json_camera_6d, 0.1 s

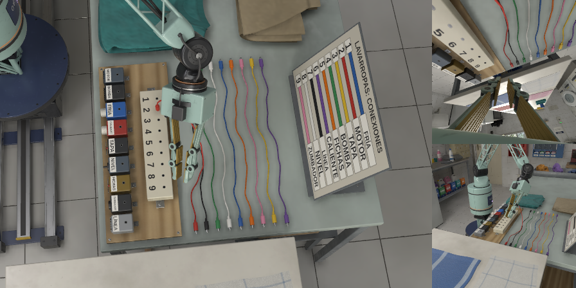R -89 74 1595, -9 91 40, 91 24 -34, 20. Base. Camera 1686, 4 -34 -94
{"arm": {"position": [-0.089, 0.074, 1.595], "rotation": [0.403, -0.335, 0.852, 0.911, 0.239, -0.337], "gripper": 0.020}, "base": [0.000, 0.000, 0.000]}

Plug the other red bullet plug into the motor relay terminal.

{"arm": {"position": [-0.080, 0.101, 1.598], "rotation": [0.275, -0.238, 0.932, 0.958, 0.152, -0.244], "gripper": 0.020}, "base": [0.000, 0.000, 0.000]}
